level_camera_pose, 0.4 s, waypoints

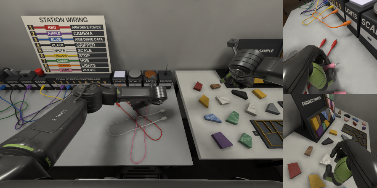R 418 391 383, -4 94 34, 100 1 9, 11, tips 17 28 106, 18 65 108, 7 43 74, -10 40 66, -22 39 59. L -25 583 384, -1 96 30, 100 -1 5, 0, tips 18 -35 104, 19 -57 107, 7 -44 72, -10 -40 63, -21 -39 57. Base. Head 0 51. Camera 1415, 0 78 62, 100 0 0
R604598346496594534600501509011t500500500i500500500m500500500r500500500l500500500 L494646346499596530600499505000t500500500i500500500m500500500r500500500l500500500 B500500500 E500500

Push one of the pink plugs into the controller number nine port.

Rt500501500i501500500r500500499l501500499 L480633342496595529598498519000t502485493i503515492m500500495r500500495l501499497
